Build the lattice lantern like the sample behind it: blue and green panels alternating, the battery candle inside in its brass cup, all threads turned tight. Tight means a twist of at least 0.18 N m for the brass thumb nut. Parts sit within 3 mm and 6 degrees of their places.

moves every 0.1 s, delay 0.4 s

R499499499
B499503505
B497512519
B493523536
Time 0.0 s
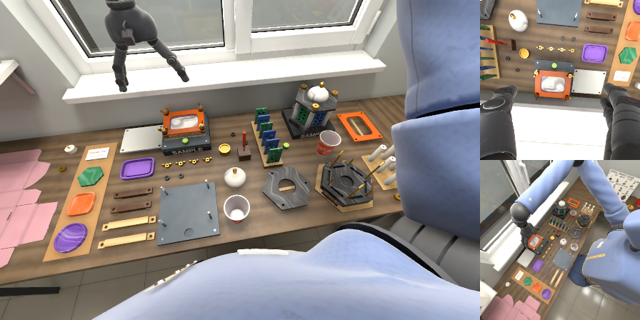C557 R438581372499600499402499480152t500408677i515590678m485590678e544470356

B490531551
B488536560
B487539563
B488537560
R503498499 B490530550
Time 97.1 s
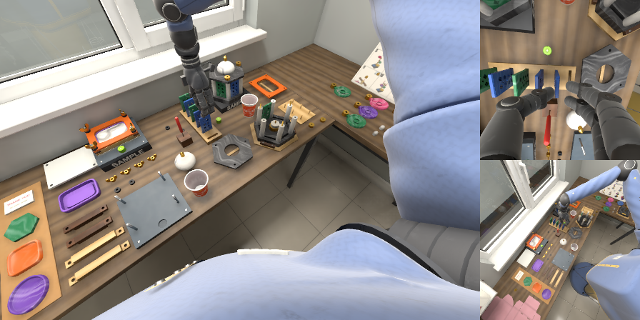C557 R465626391505600493562491422018t500479677i515520678m485520678e558496370

hold
R499499499
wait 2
R500505499
R500512500
R499515500
R499513499
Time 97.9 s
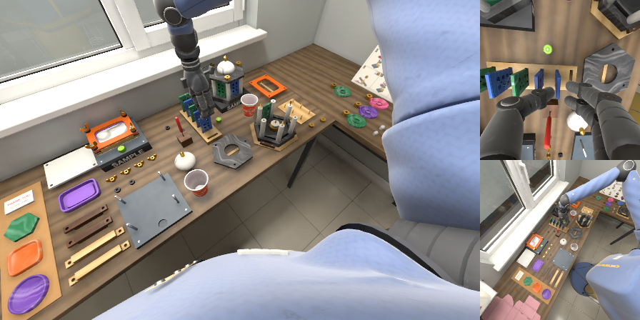C557 R465628390504600493562492422018t500479677i515520678m485520678e558498371

R499507499501499500500
hold
hold
Rt500505500i500495500m500495500
Rt500506500m500494500
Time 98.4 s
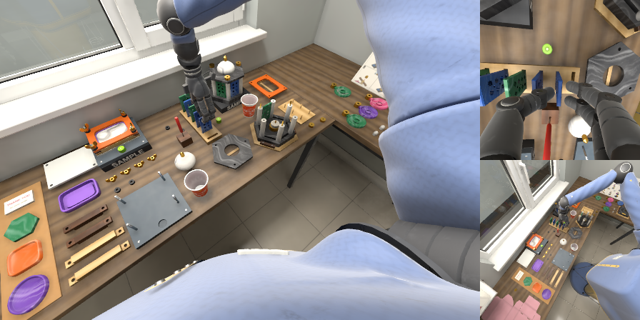C557 R465635391504600493562492422018t500479677i515520678m485520678e557502372

Rt500506500i500494500m500494500
Rt500506500i500494500m500494500
Rt500506500i500494500m500494500
Rt500501499i500499499m500498499
Rt500506497i500495498m500495498
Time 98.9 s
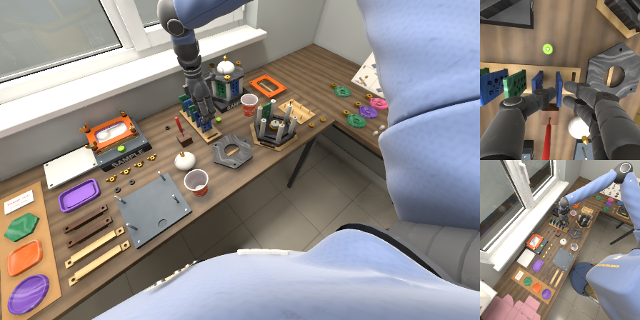C557 R465635391504600494562492422009t500483677i515516678m485515678e557502373

Rt500512494i500491496m500491496
R500497499t500516493i500488495m500489495
R500488498500501500500i500489495m500489495
R501477499500502500500i500489495m500488495
R510466505500506500500e513482493
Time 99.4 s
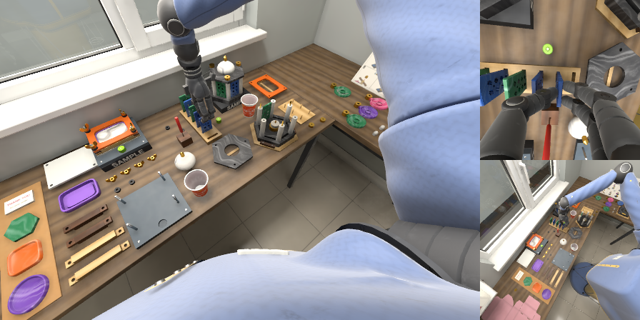C557 R465635391504600494562492422005t500485677i515513678m485512679e557502373

R522461513500511500500
R537464521501515500500
R548472527501519500500
R554478528500521500500e547497493
R556481525500522500500e547498491
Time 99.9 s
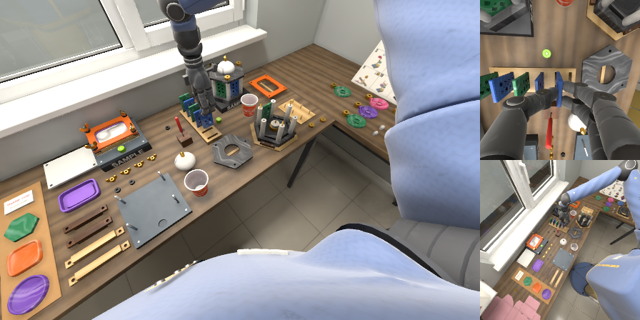C557 R468624393504600494557493418002t500487677i515512678m485512678e561497371

R558481520500523499500e550500489
R560480514500524499500e551500486
R561480508500524500500e552500483
R562481503500523500500e553502481
R563481498499522499500e553503478
